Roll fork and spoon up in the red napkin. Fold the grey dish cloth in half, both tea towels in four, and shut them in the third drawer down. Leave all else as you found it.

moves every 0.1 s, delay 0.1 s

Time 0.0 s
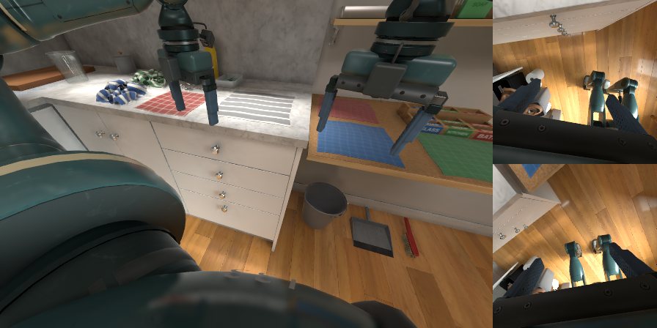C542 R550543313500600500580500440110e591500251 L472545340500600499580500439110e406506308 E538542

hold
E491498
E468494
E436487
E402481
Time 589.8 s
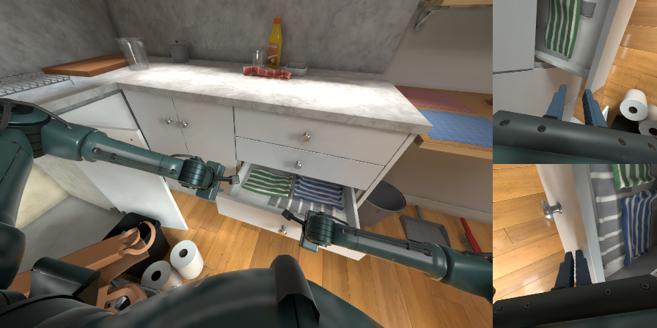C543 R556648323515589544530454584005e613580265 L480617347519582554473557423028e404536307 E512542

R510500526506500498500
R510500525505500498500e497497507
R510500526505501497500e496497508
R509500525505501497500e495498507
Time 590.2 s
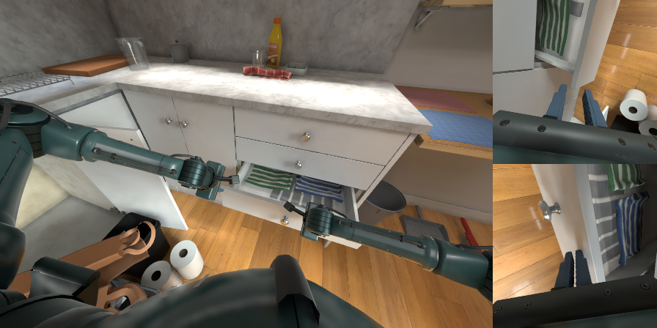C543 R559648332517585549528448581005e612579267 L480617347519582554473557422028e404536307 E512542

R509500524505500498500e496499505
R509500524505500498500e496499505
R509500523505500498500
R509500522505500498500
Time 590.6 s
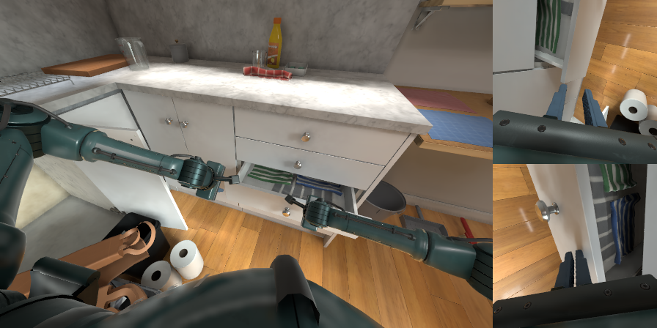C543 R562648342519581555527442577005e610579269 L480617347519582554473557423028e404536307 E512542

R508500521505500499500
R508500521505501499500
R508500521504501498500
R508501520504500498500
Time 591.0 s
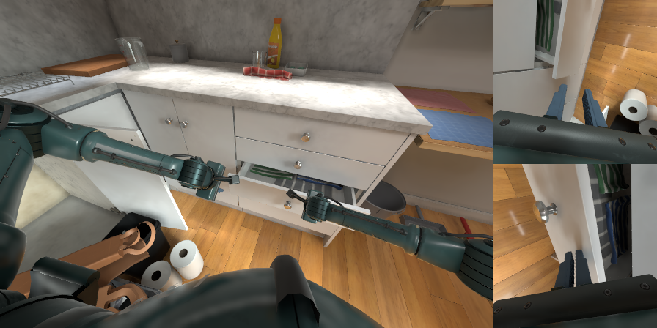C543 R565648351521577560526436573005e608579271 L480617347519582554473557422028e404536307 E512542

R508501520504500498500
R508501519504500498500
R507501519504500499500
R507501518504500499500
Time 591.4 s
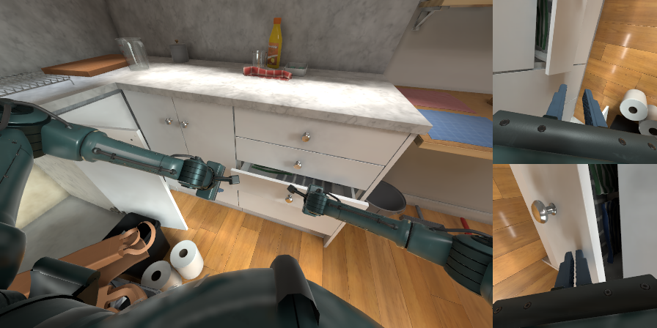C543 R568649359522573565524432569005e605579273 L480617347519582554473557423028e404536307 E512542

R507501517503501499500
R507501517503501498500
R507501516503500498500
R504501510502500499500
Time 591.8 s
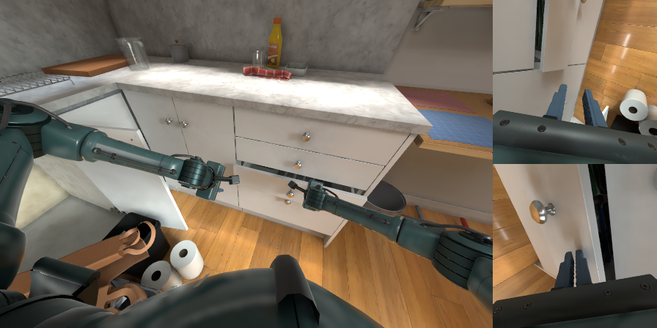C543 R571649367524569568523428565005e602580275 L480617347519582554473557423028e404536307 E512542

R502501504
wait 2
R500500501
R501500503
R501500505e498497504
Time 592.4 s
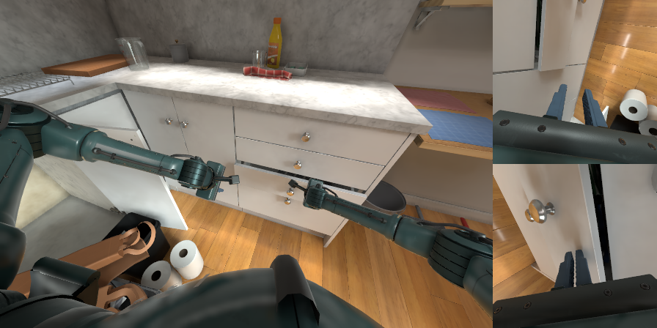C543 R571649369524568569523427564005e600580276 L480617347519582554473557423028e404536307 E512542

R502500506e497497505
R502501506e497498504
R501501506
R501501505
